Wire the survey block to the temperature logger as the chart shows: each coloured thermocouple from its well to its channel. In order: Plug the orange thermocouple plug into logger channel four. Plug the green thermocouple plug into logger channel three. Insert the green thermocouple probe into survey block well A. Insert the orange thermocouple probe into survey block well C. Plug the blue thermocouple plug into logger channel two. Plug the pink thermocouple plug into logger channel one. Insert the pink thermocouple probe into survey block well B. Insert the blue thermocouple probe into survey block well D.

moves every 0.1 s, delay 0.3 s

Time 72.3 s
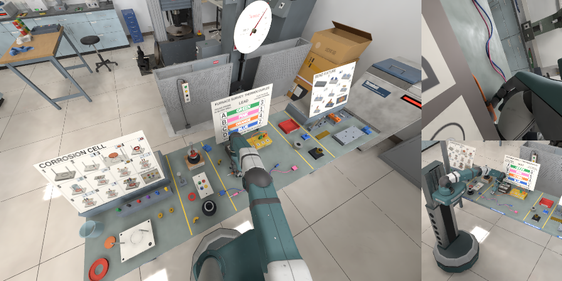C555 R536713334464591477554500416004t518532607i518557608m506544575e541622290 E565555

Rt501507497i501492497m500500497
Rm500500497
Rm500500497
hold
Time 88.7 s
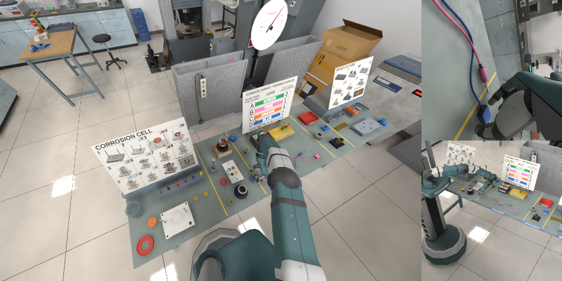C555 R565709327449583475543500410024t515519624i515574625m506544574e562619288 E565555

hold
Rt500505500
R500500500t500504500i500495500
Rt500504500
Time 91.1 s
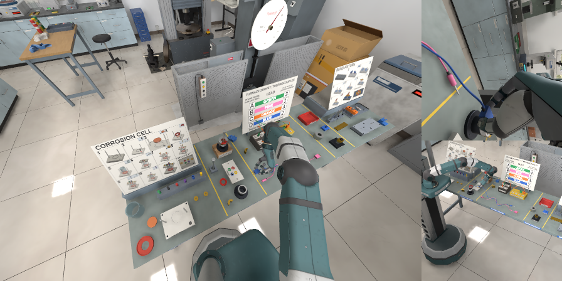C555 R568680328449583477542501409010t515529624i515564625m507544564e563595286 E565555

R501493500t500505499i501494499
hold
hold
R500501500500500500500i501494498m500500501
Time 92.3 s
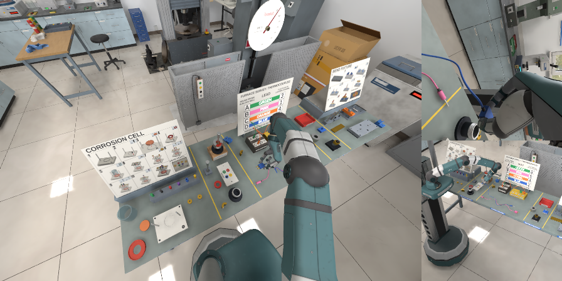C555 R569669329449583477541500409011t515529624i515563625m507545563e566591286 E565555

B517500500
hold
hold
hold
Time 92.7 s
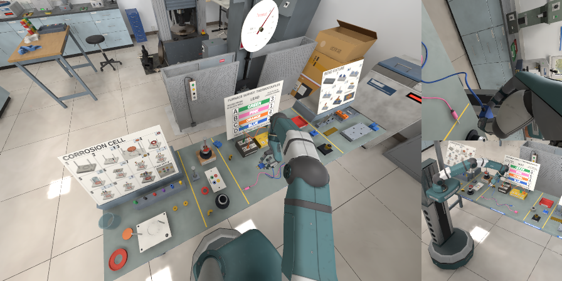C555 R569670329448582477541500409011t515529624i515563625m507545563e563591284 E565555

hold
hold
hold
R502501505506499501500t501507498
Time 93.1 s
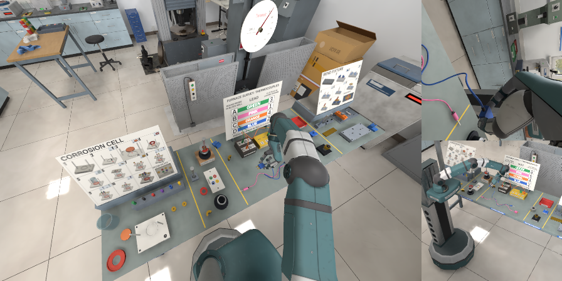C555 R569669329449583477541500409011t515529624i515563625m507545563e563591284 E565555

R506502511512497502500t501508498i501493498
R509503517518495502500t501509498i501492498m500500499
R510505522522492502500t501511497i502489497
R512505527527490502500t501513496i502488496
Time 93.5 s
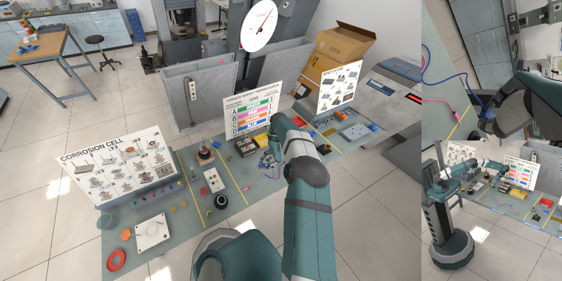C555 R570670330448583481542506409010t515529624i515564625m507545564e564589283 E565555

R514506530530488500500t501514496i502486496
R515506531531487498500t501516495i502484494
R515507532532486496500t501518495i502482494
R514507532531485494500
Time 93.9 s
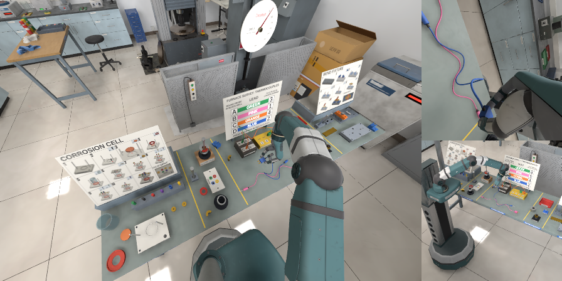C555 R575672342446584504552537423009t515530624i516563625m507545563e565579279 E565555

R514507532530485492500
R514507532530485490500i503482494
R515507532529485489500
R515507531528486487500
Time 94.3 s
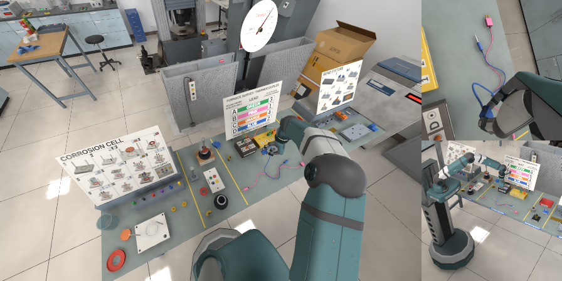C555 R581675357448580529569560459009t515530624i515563625m507545563e566572275 E565555

R515508531527487485500
R515508531527487483500
R515509531527488482500
R515509531526489481500
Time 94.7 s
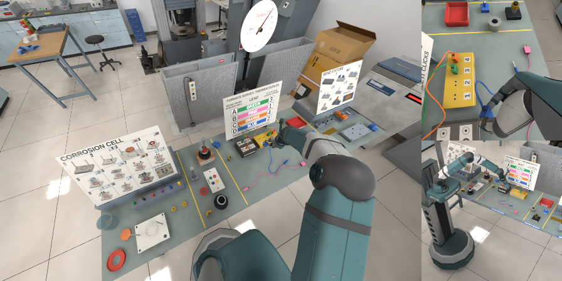C555 R588678371452572550584554501009t515530624i515563625m507545563e567573275 E565555

R514510531525490480500
R511516529521492482500
R507521525516495486500
R502522517509497493500
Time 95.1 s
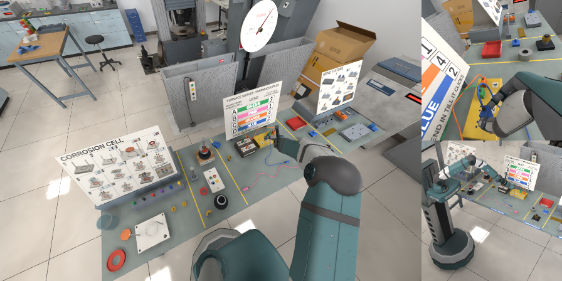C555 R594681386460562567592523533009t515530624i515563625m507545563e570584280 E565555

R499518509504499498500
R500510503t502514495i503485495
R501504501t501512496i502487496
Rt501506498i501493498
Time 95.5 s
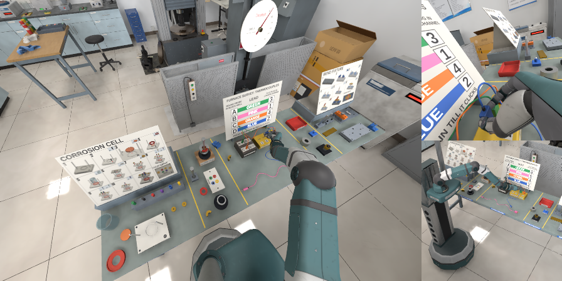C555 R596689396465556575591501541009t515530624i515563625m507545563e570599284 E565555

hold
R500500499t501508498i501492498
R500503499t501509498i501491498
R501506500
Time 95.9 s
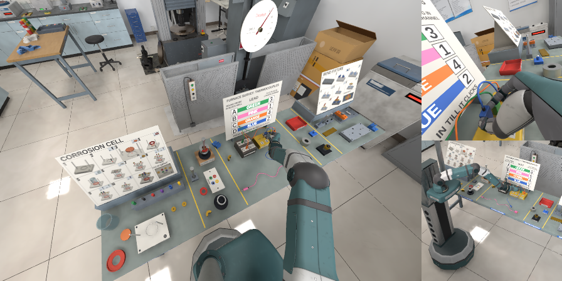C555 R596691396465555576591500541010t515529624i515563625m507545563e570601285 E565555

R501507500t501510498
R500506499
R500503499
R500502500i502490497
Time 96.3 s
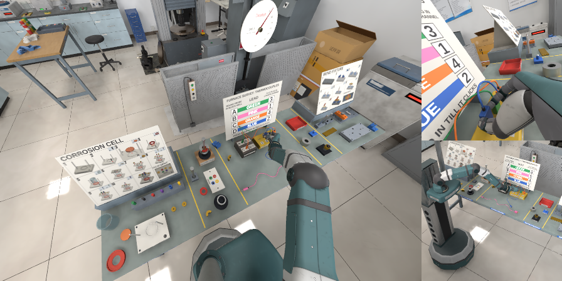C555 R596693396465555576591501541010t515529624i515564625m507545562e571603285 E565555

Rt501512497i502487496
Rt501514496i503485495
Rt501519493i503481493
R500505500t502526490i504475489
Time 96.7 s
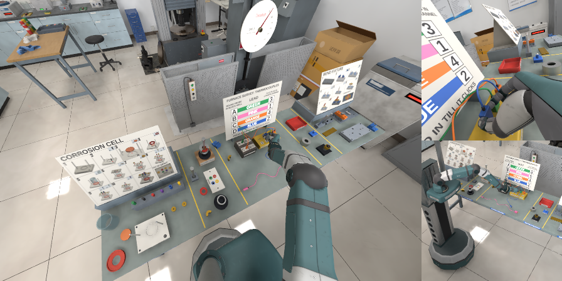C555 R596694396465555576591500541010t515530624i516564625m507545562e571603285 E565555

R500509500t501523492i503477491
R500511500t502526490i504474489
R500512499t502529488i505472488
R500514500
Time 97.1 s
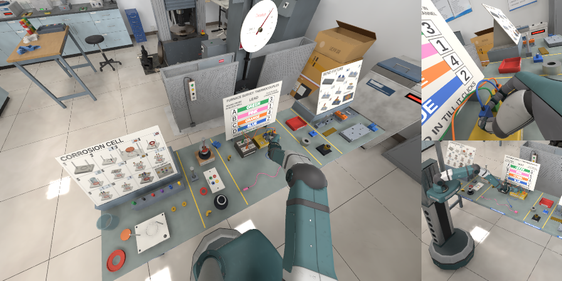C555 R596695396465555576591500541009t516530624i516563625m507545562e571605286 E565555

R499515501
R499512500t502529488
hold
hold
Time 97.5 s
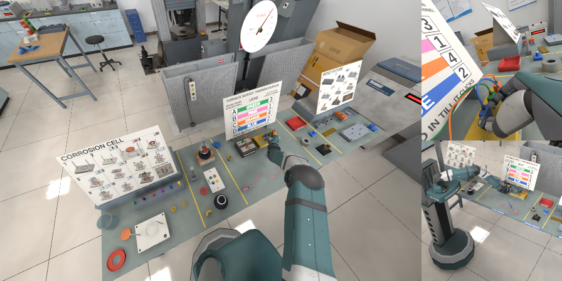C555 R596697397465554577591500541008t517530624i515562625m507545562e571607286 E565555

R500507500
R500504500
R500501500
R500498500
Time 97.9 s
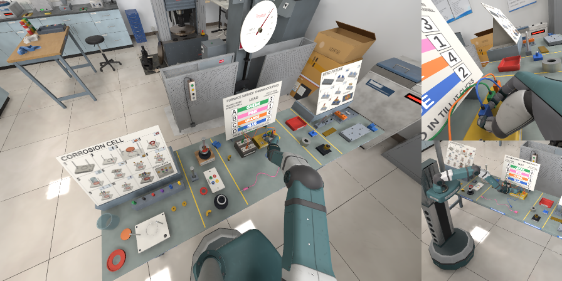C555 R596697397466554577591499541008t518530624i515563625m507545562e571607287 E565555

R500498500
Rt503525490i505474489
Rt502518494i503481493
Rt501512497i502487496m500501499
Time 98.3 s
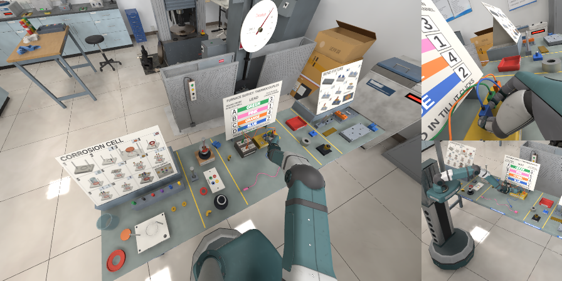C555 R596696396465555576591500541008t516531624i515563625m507545562e571605285 E565555

hold
Rt502513497
R500499500m500500501
hold
hold
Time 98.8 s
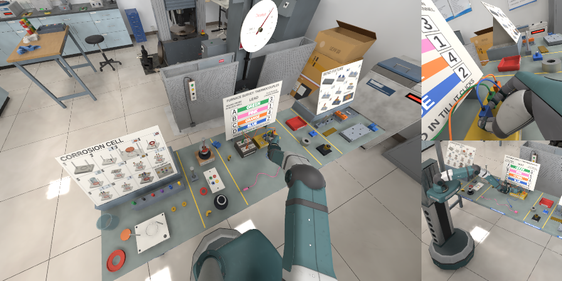C555 R596696396465555576591500541010t516529624i515563625m507546562e571605285 E565555

R499499499t501507498i501493498
Rt500500499i500499500m500500499
Rt500498500i500502500
R499500499t500496500i500503500
hold
R500499499i500502500m500500501
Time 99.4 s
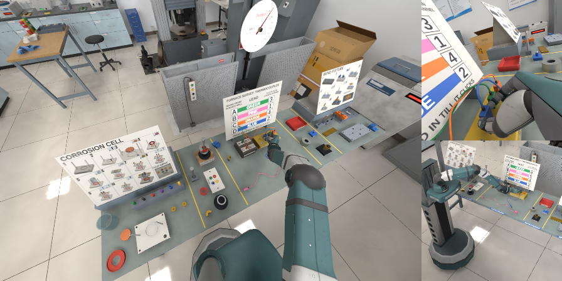C555 R596696396465555576591500541012t515528624i515564625m507546562e571605285 E565555

R503495494i500502500
R506490488500501500500i500502500
R507485483500502500500m500499503
R509482479500502500500m500499506
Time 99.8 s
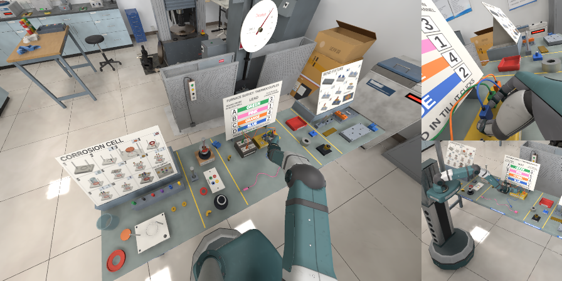C555 R596696395465555576591500541016t515525624i515567625m507546562e571603285 E565555

R510479476500503500500
R511478473500503500500m500501505
R511478474500503500500m499501504
R510480477500503500500m500500502
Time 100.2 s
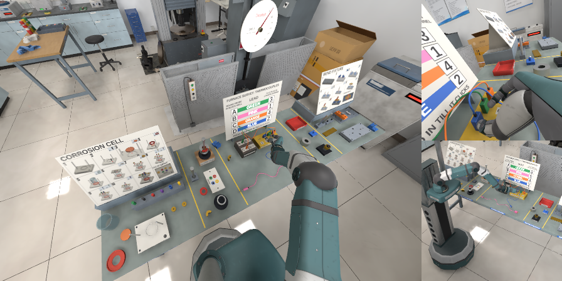C555 R600689387468555577592500538016t515525624i515568625m507544567e573592282 E565555

R508485482m500500502
R506489487499502500500m500500502
R503495493
R500498498500500500500
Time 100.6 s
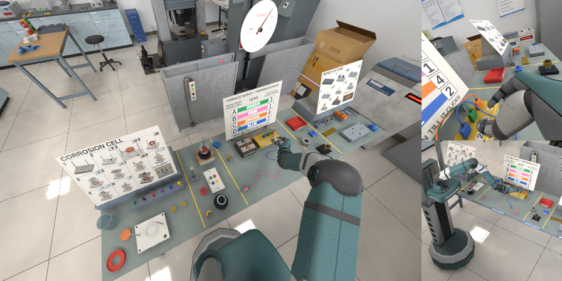C555 R605680377471554579594500534017t515525624i515569625m506545571e575581277 E565555

Rm500499501
hold
Rm500499501
Rm500500501
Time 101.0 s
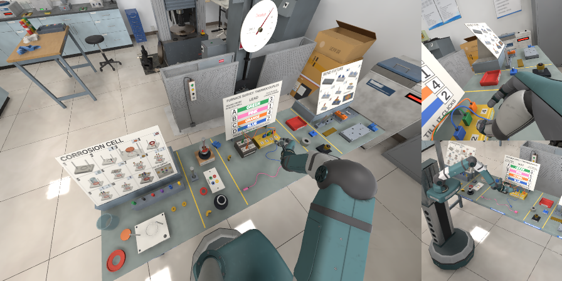C555 R605678374472555579594500533016t515525624i515569625m506544573e575579276 E565555

R500501500m500500501
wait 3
B503500500
B510500500
B521500500
